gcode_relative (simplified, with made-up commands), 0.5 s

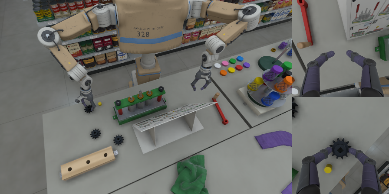R 322 -473 29, 18 -17 -97, -68 -73 0, 45, tips 0 -31 146, 0 30 147. L 386 248 147, 19 -1 -98, -4 -100 0, 31, tips 0 24 146, 0 -23 146. Base. Camera 885 -230 944, -52 14 -84, 20 98 3

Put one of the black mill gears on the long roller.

T1 G91 G1 X0.0 Y0.0 Z0.0 A0.0 B0.0 C0.0 S12.1
T1 M100 (thumb) 0.0 20.2 -4.1
T1 M100 (index) 0.0 -26.3 -6.9
T2 G91 G1 X0.0 Y0.0 Z0.0 A0.0 B0.0 C0.0 S31.4
